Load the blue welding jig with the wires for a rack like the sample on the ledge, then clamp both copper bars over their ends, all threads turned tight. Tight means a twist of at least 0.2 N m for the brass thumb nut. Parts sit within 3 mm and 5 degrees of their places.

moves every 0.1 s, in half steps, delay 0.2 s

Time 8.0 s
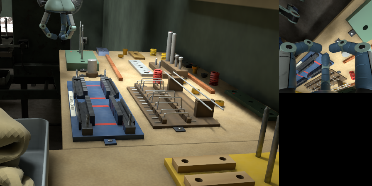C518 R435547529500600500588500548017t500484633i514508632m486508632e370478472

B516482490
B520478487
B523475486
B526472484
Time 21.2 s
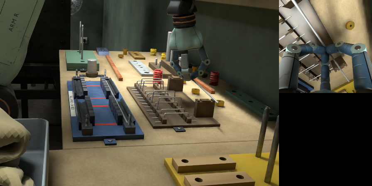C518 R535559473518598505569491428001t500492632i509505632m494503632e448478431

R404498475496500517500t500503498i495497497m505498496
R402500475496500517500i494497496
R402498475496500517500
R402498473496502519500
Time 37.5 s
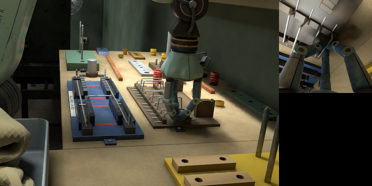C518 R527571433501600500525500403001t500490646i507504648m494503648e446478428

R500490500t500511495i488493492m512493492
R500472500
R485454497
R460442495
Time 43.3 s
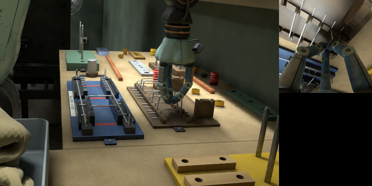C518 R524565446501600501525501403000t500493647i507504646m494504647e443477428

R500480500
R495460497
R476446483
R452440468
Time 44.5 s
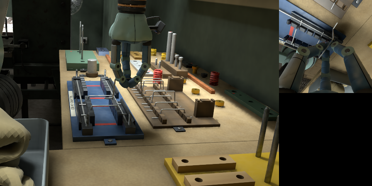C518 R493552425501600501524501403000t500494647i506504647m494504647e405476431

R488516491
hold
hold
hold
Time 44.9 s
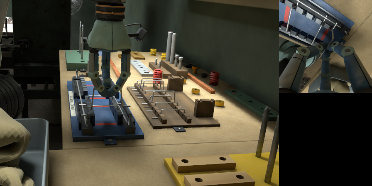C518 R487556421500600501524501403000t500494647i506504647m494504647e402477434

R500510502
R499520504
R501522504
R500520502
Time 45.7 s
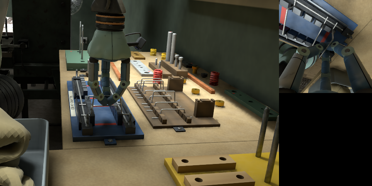C518 R487560422500600500524500403000t500494647i506504647m494504647e403476432

Rm514491491
Rt500506496i492495494m509494493
Rt500497498i501500498m499500497
Rt500491500i507504500m493504499
Rt500491500i507504501m492504500
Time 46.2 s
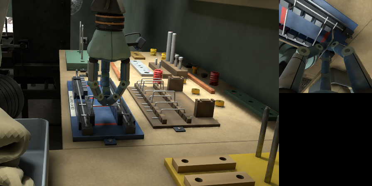C518 R487561422500600500524500403000t500493646i507504646m494504646e403476432

hold
hold
hold
R500496500
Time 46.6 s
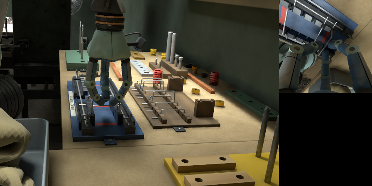C518 R487561422500600500524500403015t500484646i513507647m486508646e403476432

R500482500
R507466505
R539466518
R571476531
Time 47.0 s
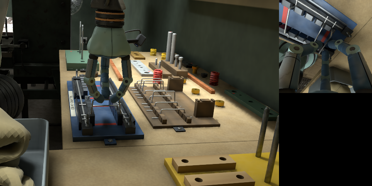C518 R487557422500600500524500403016t500484646i513508647m486508646e402477432

R589488539
R594496544
R594504544
R594512544
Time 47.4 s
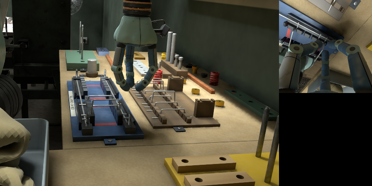C518 R505553430500600500524500403016t500484646i513508647m486508646e420474427

R587532540
R571554533
R544564521
R520562508
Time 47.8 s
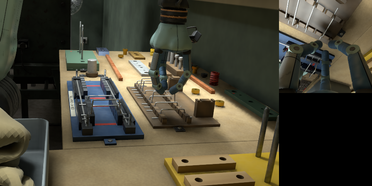C518 R523560439499600500524500403016t500484646i513508647m486508646e440476428

R504546501
R500530500
R500514500
hold
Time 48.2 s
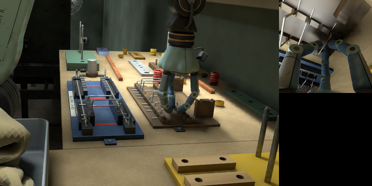C518 R526570440500600500524500403016t500484646i513508647m486508646e445477428

hold
R500500498
Rt500505500i495497500m504498500
hold
Rt500505500i495497499m504498500
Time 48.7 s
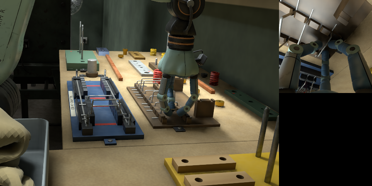C518 R526571440500600500524500403015t500484646i513508647m486508646e445477428

Rt500505500i495497499m505498500
Rt500505500i495497500m504498500
Rt500505500m505497500
Rt500500499i496498500m505497500
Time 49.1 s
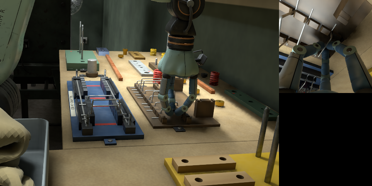C518 R526571440500600500524500403003t500491647i507504647m491505647e445477428

Rt500503498i496497497m504498498
Rt500507496i491495494m508495494
Rt500513494i485492490m513492490
R500498500
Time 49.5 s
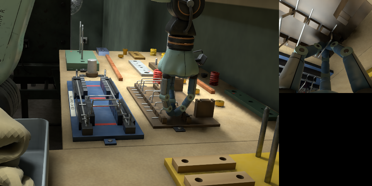C518 R526571440500600500524500403000t500491647i506503647m493504647e445477428

R500482500m513493492
R496462501
R472446496
R447442492
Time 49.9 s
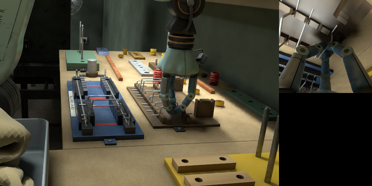C518 R526569440500600500524500403000t500494646i505503647m494503646e445477428

R421456487
R406478484
R399492482
R395500481
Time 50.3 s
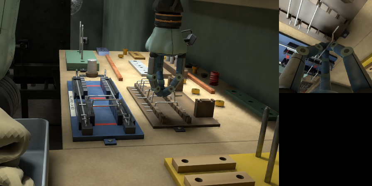C518 R513558438501600500524500403000t500494646i505503647m494503646e426474426

R400506484
R411510485
R440518489
R468522495
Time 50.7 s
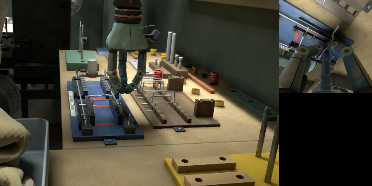C518 R490558434501600501524500403000t500494646i505503647m494503646e404476423

R487514499
hold
hold
hold
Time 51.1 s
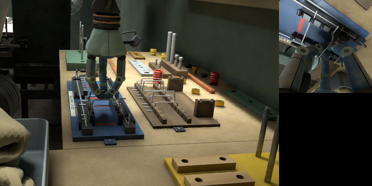C518 R484561433500600500524500403000t500494646i505503647m494503646e400476423

R502510500500496500500
R500522502500494500500
R500524502500496500500
R500520500
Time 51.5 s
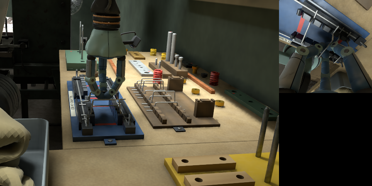C518 R484563433500600500526500403000t500494646i505503647m494503646e401476422

hold
R500504500
hold
R500500500
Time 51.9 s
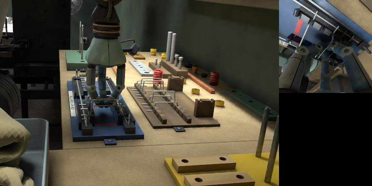C518 R484566433500600500527500404000t500494646i505503647m494503646e402476423

Rt500510495i487492491m512493492
Rt500505497i492495494m508496495
Rt500497499i501501498m499501498
Rt500491500i507504500m493504500
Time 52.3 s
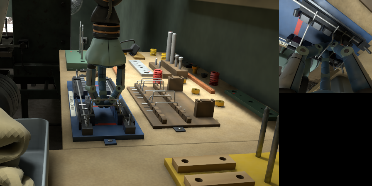C518 R484566433500600500527500404000t500493646i505503647m494503646e402476423

Ri508504500
Rm494503501
Rm497502501
hold
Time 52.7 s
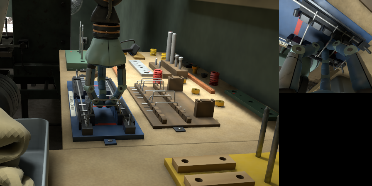C518 R484566433500600500527500404012t500485646i512507646m488507646e402476423

R500498500
R500482500
R505466503
R527460519
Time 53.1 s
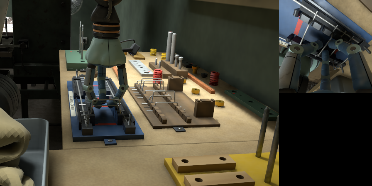C518 R484565433500600500527500404015t500484646i514508646m486508647e401476422

R554462537
R573476549500502500500
R580488556
R583498559502502500500
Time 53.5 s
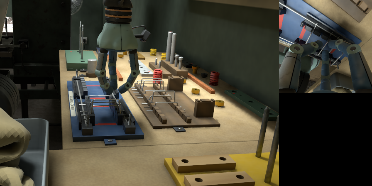C518 R494557440500600500527500404015t500484646i514508646m486508647e412475421

R583502559
R583506557500502498500
R580512556500502498500
R556524539
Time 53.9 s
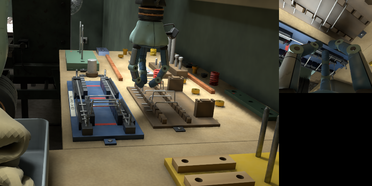C518 R512557453500600500525500403015t500484646i514508646m486508647e433475424

R532534522
R512534509
R503526503
R500512500
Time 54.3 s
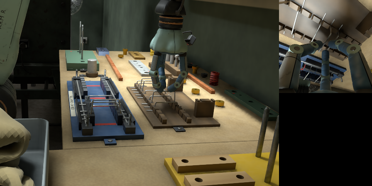C518 R521564459500600500525500403015t500484646i514508646m486508647e443477428

R500504498
hold
hold
Rt500505500i496498500m504497500
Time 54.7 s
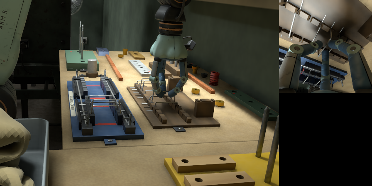C518 R521565459500600500525500403015t500484646i514508646m486508647e444477428

hold
Rt500505500i496498500m505497500
Rt500505500i496498500m505497500
Rt500505500i496498500m505497500
Rt500505500i496498500m505497500
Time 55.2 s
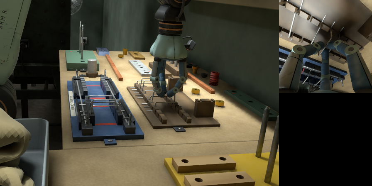C518 R521565459501600500525500403006t500489647i510506647m490505647e443477428

Rt500504500i495497500m504498499
Rt500503499i497498499m504498498
Rt500507496i492495495m510494494
Rt500511494i487493492m515491491
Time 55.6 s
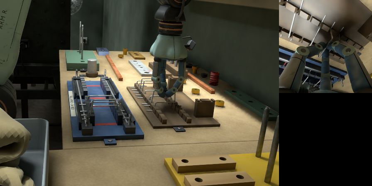C518 R521565459501600500525500403000t500493648i507504648m493504648e443477428

R500496500t500512493i486492491m516491490
R500482500t500512494
R496464499
R474448496
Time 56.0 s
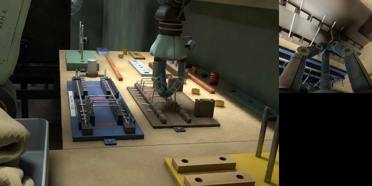C518 R521564459500600500525500403000t500494647i506504647m495504647e443477428

R448440489
R420454483
R405476480
R401492479
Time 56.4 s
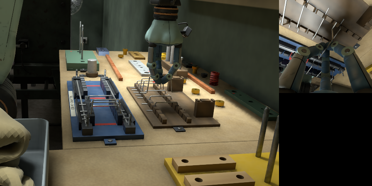C518 R513553457501600500525500403000t500494647i506504647m495504647e431475423

R399500480
R401506479
R412512481
R440518487
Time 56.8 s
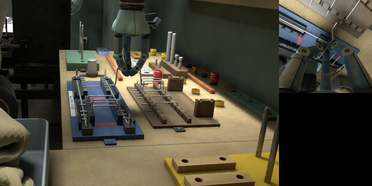C518 R491552453501600500525500403000t500494647i506504647m495504647e412475412

R468520493
R487514499
hold
R500500500500502502500
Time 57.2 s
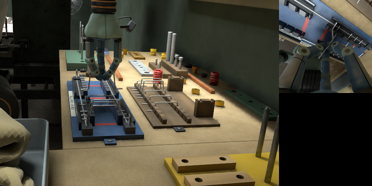C518 R479556450501600500525500403000t500494647i506504647m495504647e406477406

hold
hold
R500510502
R500520502
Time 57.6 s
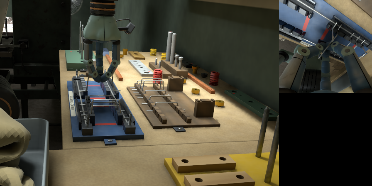C518 R479556450500600500524500403000t500494647i506504647m495504647e406477407

R500522502
R498518500
R500510500
R500504500
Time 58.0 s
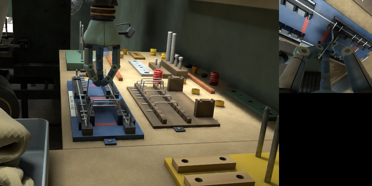C518 R479560451500600500524500403000t500494647i506504647m495504647e407476407

hold
hold
Rt500511494m514491491
Rt500506496i492495494m509494493
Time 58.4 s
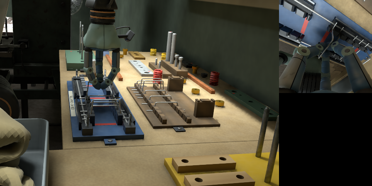C518 R479560451500600500524500403000t500494647i506504647m495504647e407476407

Rt500497498i501500498m499500497
Rt500491500i507504500m492504499
Rt500491500
hold
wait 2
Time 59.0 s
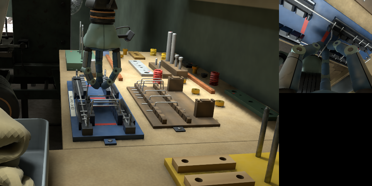C518 R479560451500600500524500403012t500486647i512507646m488507646e407476407

R500496500
R502482500
R508466500
R542466503
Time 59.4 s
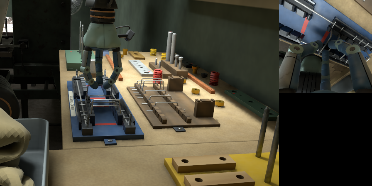C518 R479559450500600500524500403015t500484646i513508647m487508646e407476407

R579474505
R600488506
R603496503
R605504503
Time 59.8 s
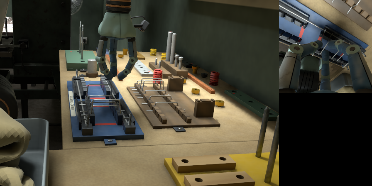C518 R494553451499600501524501403015t500484646i513508647m487508646e416474416

R604512505
R595532505
R581554504
R550564503
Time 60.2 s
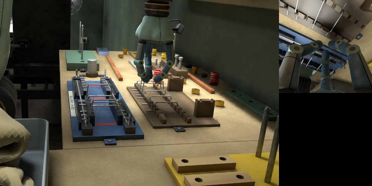C518 R516556452499600500524501403015t500484646i513508647m487508646e436475426

R519562502
R504548499
R500530500
R500516500
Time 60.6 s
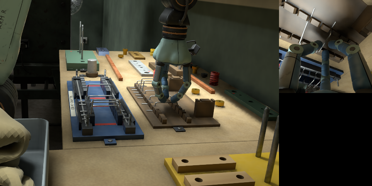C518 R523569452499600500524500403015t500484646i513508647m487508646e445477428

R498506500500498498500
R500500500
hold
Rt500505500i495497500m504498500
